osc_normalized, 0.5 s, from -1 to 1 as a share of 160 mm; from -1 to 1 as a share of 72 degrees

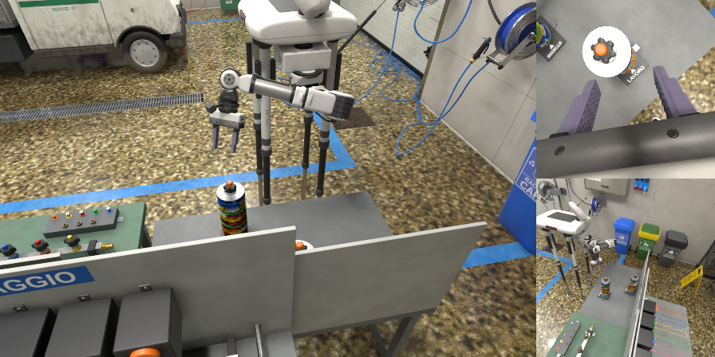R 569 -387 432, 35 -23 -91, -56 -83 0, 60. Base. Camera 1514 -416 1079, -75 14 -65, 20 98 -2

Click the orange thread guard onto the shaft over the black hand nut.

[-0.035, 0.000, 0.003, 0.000, 0.000, 0.000, -0.09, 0.000, 0.000, 0.000]
